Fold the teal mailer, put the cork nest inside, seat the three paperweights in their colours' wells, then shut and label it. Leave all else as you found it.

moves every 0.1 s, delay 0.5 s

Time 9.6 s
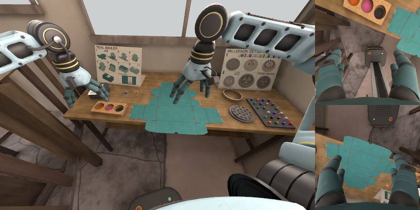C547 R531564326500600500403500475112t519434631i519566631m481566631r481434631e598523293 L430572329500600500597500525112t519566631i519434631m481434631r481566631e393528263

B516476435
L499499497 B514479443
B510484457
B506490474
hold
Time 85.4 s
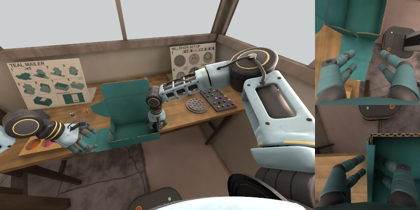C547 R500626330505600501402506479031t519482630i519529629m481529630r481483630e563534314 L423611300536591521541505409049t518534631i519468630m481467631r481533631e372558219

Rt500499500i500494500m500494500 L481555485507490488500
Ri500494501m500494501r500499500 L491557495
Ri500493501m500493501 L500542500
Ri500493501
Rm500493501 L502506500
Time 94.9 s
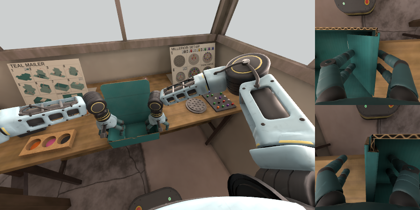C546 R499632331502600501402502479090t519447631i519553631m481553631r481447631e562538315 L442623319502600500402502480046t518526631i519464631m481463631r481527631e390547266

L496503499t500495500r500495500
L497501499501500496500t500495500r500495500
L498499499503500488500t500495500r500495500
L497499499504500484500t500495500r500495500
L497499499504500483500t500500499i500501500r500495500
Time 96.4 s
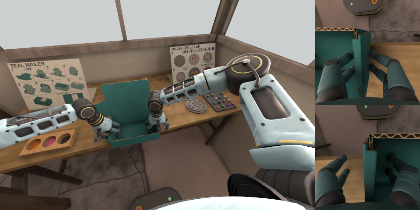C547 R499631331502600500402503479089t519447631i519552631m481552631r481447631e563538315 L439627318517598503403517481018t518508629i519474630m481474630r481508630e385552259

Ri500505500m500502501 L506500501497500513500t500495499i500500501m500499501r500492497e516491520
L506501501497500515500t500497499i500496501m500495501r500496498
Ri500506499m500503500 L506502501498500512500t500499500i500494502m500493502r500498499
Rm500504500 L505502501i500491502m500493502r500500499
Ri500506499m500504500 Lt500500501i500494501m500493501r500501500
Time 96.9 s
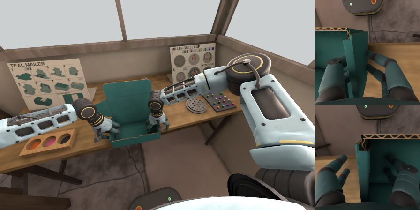C546 R500631331502600501402502479087t519447631i519550632m481549632r481447631e563538315 L439627318515599502403515480004t518502628i519481628m481482628r481502628e385552259

Ri500502500m500505500 L503501501500500501500i500495501m500495501r500501501
Ri500499500m500505500 Lt500499500i500497500m500495500r500501501
Ri500498500m500506500 Lt500499499i500497500
R500503500 Lt500498499i500500499m500499500r500497499
R497491502i500498500m500507499 L501501500t500492496i500509498m500509498r500490495
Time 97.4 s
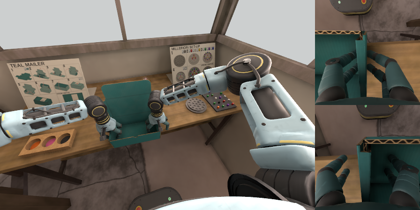C546 R499631331502600501402503479091t519447631i519554631m481550632r481447631e563538315 L439627319499600500402499480014t518504630i519475630m481475630r481505629e390549266

R495477504500501497500 Lt500487493i500518495m500519495r500482490
R495459504m500504499 Lt500485492i500522493m500523493r500478487
R498448501m500499500 L501499499m500517495r500484491
R500445499m500497500 L500499503t500490496i500517495
R504448499e509478492 L498499510m500516495
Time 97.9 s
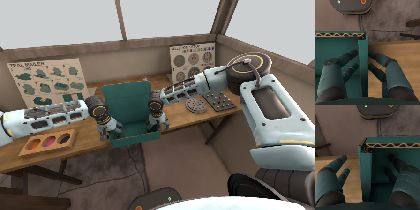C546 R499631331503600501402503479091t519447631i519554631m481551632r481447631e563538315 L439627319499600499402498480019t518506631i519471630m481470631r481507631e390549266

R515458503e517481491 L495500520
R529468505 L493500526i500517494
R540478503 L492500530
R545484499 L492500531
R547488496 L492499531
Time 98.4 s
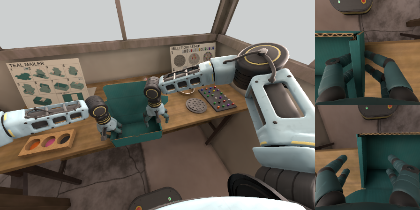C547 R498613332505600502402505480090t519447631i519553631m481555631r481447631e564531313 L440628319499600499402499480004t518498628i519478629m481478629r481498627e391549266

R544491494e538501483 L492499530
R531494495 L493500524
L494500518
L496500510
hold
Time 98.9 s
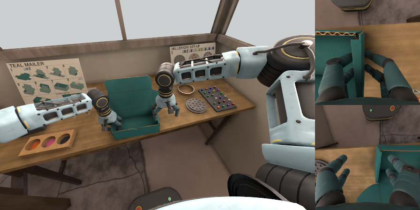C547 R511601332504600502402505480090t519447631i519553631m481553631r481447631e577526308 L437628331499600499402499480004t518498628i519478630m481478629r481498627e395550270

hold
L500499499
hold
hold
hold
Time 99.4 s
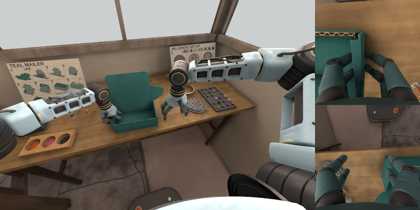C547 R521600331505600501402505480090t519447631i519553631m481553631r481447631e587526302 L434628340499600499402499480004t518498628i519478630m481478629r481498627e400552274

Lt500490494m500517494r500487492
L499499498
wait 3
R501500501500502500500t500501500i500498500m500498500r500501500 Lt500491495r500487493
R508501510500512500500t500512500i500487500m500487500r500512500 Lt500496498i500508498m500508498r500494497
R515502522501524501500 L500500499t500501500i500499500m500499500r500501500
R521502530501532501500t500511500i500488500m500488500r500512500 Lt500502500i500498500m500498500r500502500
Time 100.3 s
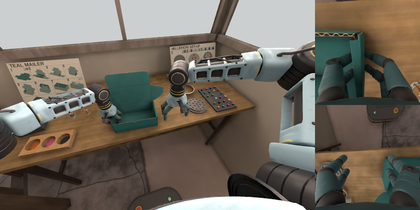C547 R521600331505600501402505480090t519447631i519553631m481553631r481447631e587526303 L434628340499600499402499480004t518498628i519478630m481478629r481498627e400552274

R522502533501536501500t500506500i500490500m500489500r500510500 Lt500504500i500496500m500496500r500504500
R523502534501536501500t500503500i500497500m500497500r500503500e504511502 Lt500520501i500488500m500488500r500520501
R522503534501536501500t500508499i500488499m500488499r500511499 L500496499t500535501i500475501m500475501r500535502
R523503533502536501500t499500500i500501500m500502500r500499500 L500479499t500538502i500466501m500466501r500542502
R523502533502537501500t500499500 L500459499t500538501i500468501m500468501r500543502e498479498
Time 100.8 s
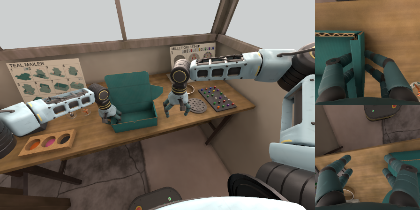C547 R524600336505600501400505496070t519457631i519543631m481543631r481456631e588527303 L434628340499600499402499480007t518499629i519477630m481477630r481500628e400552274

R523502533502537501500 L500444499t500525501
R523502533502536501500 L496441496t500517499
R522503533501536501500t500499500m500501500 L480451485t500507499i500499499m500499499r500507499
R522502534501536501500i500501500 L461464472499499500500t500503500i500505500m500505500
R522502534502536500500 L446480459499498500500i500507500m500507500e460490456
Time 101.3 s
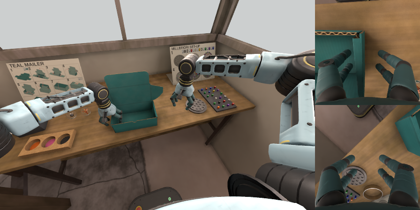C547 R534602350503600499412503548054t518464631i519534631m481535631r481465631e590531303 L434625339499600499402498480070t518536631i519450632m481450632r481534631e400552274

R520501531502534500500 L440491452499497499500
R514501521502524500500 L440498448499496499500
L441500447499496500500
R502500503501504500500 L441500446499496500500
L441500446499496500500
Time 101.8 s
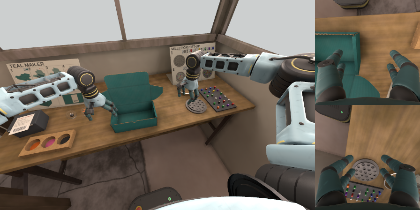C547 R544603365500600498450501587061t519461631i519538631m481539631r481461631e588534304 L426605334498600500402498480103t518558631i519438631m481438631r481557631e393542268

R500499499 L441501447499495500500
L442501447499495500500
L442501447499495500500
L442500447499496500500
L441501447499496500500
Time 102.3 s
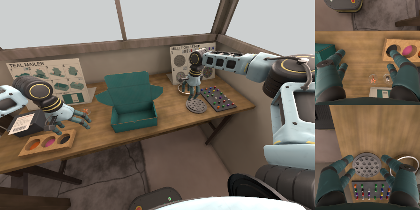C547 R549603373500600500475500597061t519461631i519539631m481539631r481461631e586535307 L401603314499600501403499475099t518558631i519442631m481442631r481558631e377543244

L441501447499496500500
L441501447499495500500
L445500449e509511465
L461500463499497501500e507509478
hold
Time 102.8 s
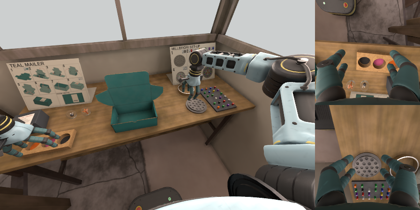C547 R549603373500600500475500597061t519461631i519539631m481539631r481461631e586535307 L376603292500600501405500468099t518558631i519442631m481442631r481558631e372548217

L494500493
hold
hold
hold
hold
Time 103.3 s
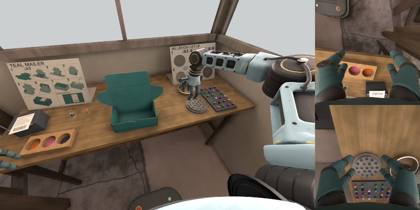C547 R549603373500600500475500597061t519461631i519539631m481539631r481461631e586536307 L354603273501600500407501463099t518558631i519442631m481442631r481558631e374553200

B501500499
B506502489
B516504471
B527507454
B531508447
B529507452
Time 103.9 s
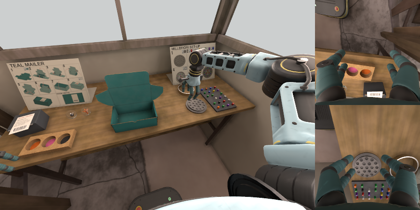C547 R548603373500600500475500597061t519461631i519539631m481539631r481461631e586535307 L353604273500600500407500463099t518558631i519442631m481442631r481558631e374554199

B521505466
B509502484
hold
hold
hold
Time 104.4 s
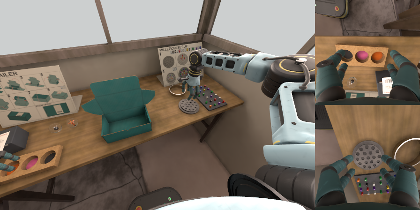C547 R549604373500600500475500597061t519461631i519539631m481539631r481461631e585536307 L353604273500600499407500463099t518558631i519442631m481442631r481558631e376554195

hold
hold
hold
hold
Lt500507499i500498500m500497500r500503500
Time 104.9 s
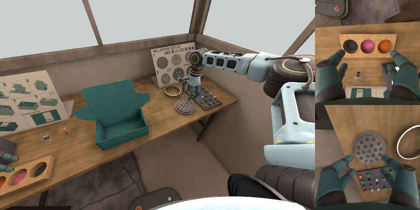C546 R548603373500600500475500597061t519461631i519539631m481539631r481461631e586535308 L353603273500600500407500463099t518558631i519442631m481442631r481558631e374554200

Lt500514496i500491497
Lt500521492i500486495m500497500r500503500
Lt500521490i500486495m500497500r500503500
Lt500517491i500486494
Lt500513492i500489495r500502500
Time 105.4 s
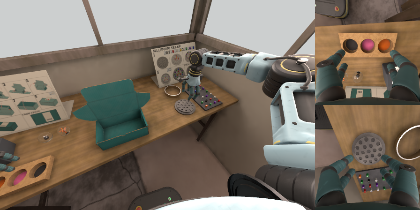C547 R548603373500600500475500597061t519461631i519539631m481539631r481461631e586535307 L353604272500600500407500463099t518558631i519442631m481442631r481558631e374554199

Lt500509494i500490495
Li500492496
Li500494496
Li500494496
Li500495497
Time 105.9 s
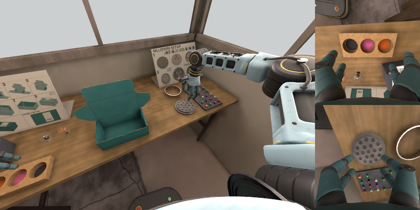C547 R548603373500600500475500597061t519461631i519539631m481539631r481461631e586535307 L353604272500600500407500463112t518586620i519426626m481437631r481562631e374554199

hold
Li500497498
Li500496497
Li500496497
hold
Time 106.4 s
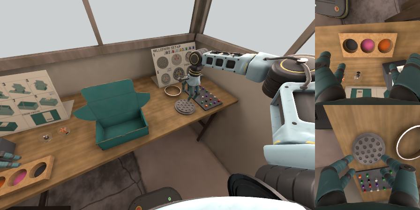C547 R548603373500600500475500597061t519461631i519539631m481539631r481461631e586535307 L353604273500600500407500463112t518592615i519415620m481437631r481563631e374554199

hold
L502499499i500499499
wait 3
L502514495
L504528491
L506539488
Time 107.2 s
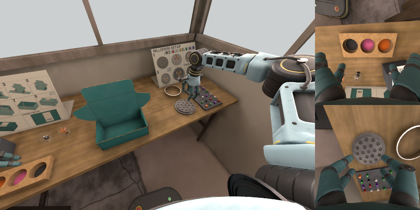C547 R548603373500600500475500597061t519461631i519539631m481539631r481461631e586535307 L353604273500600500407500463112t518592615i519408615m481437631r481563631e374554199

L507542487
L506542488501499500500
L505541491
L503533494
L502523497
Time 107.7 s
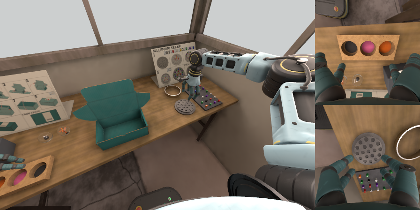C547 R548603373500600500475500597061t519461631i519539631m481539631r481461631e586535307 L354609271500600499407500463112t518592615i519408615m481437631r481563631e375554198

L501512498
hold
hold
hold
Lm500502500r500497500
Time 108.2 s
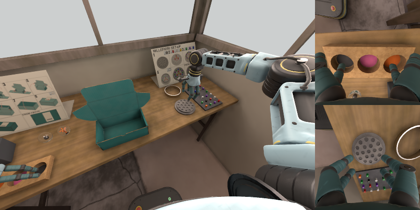C547 R548603373500600500475500597061t519461631i519539631m481539631r481461631e586535307 L356626267500600500407500462112t518592615i519408615m481437631r481563631e376555195

Lm500510502r500491502
Lm500515504r500485504
Lm500515503r500485503
Lm500513502r500487502
Lr500491501
Lm500507500r500491500
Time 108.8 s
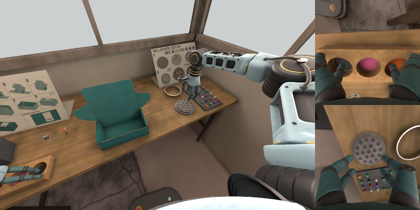C547 R548603373500600500475500597061t519461631i519539631m481539631r481461631e586535307 L356629267500600500407500462112t518592615i519408615m481437631r481563631e376555195

Lm500508500r500490500
Lr500489500
Lm500509500
Lr500491500
hold
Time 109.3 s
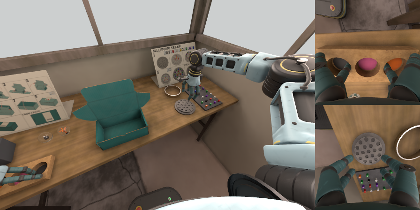C547 R548603373500600500475500597061t519461631i519539631m481539631r481461631e586535307 L356629267500600500407500462112t518592615i519408615m481454635r481546634e376555195

hold
L501493500
L501484500
L501467500e502503496
L502451500e502503495
L506441502e501502498
L513440506
L526450515
L539463523500501500500
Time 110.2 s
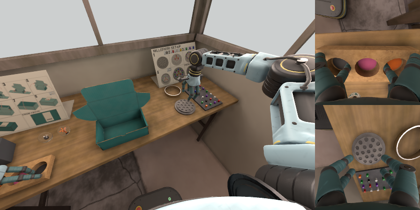C547 R549603373500600500475500597061t519461631i519539631m481539631r481461631e586535307 L356627267500600500407500462112t518592615i519408615m481454634r481545634e376555195

L549478530
L554489533
L556496534
L557499533
L557499533500501499500
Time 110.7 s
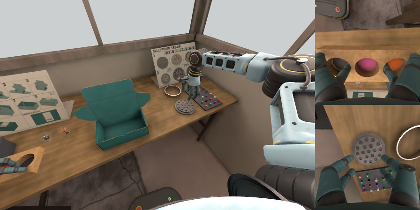C547 R548603373500600500475500597061t519461631i519539631m481539631r481461631e586536307 L359605269500600501408500462112t518592615i519408615m481454634r481545634e376556194

L557499533
L557500534e499484551
L558500534
L558500532
L558501531
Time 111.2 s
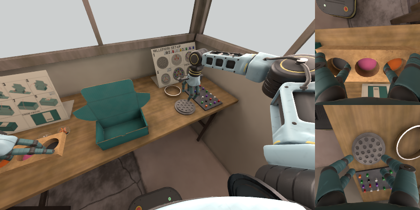C547 R548603373500600500475500597061t519461631i519539631m481539631r481461631e586535307 L381600283499600500407499463112t518592615i519408615m481454634r481545634e373551206

L559502530
L559503529e519489556
L560503529e524489556
L560503528e528490554
L560503527e532493552
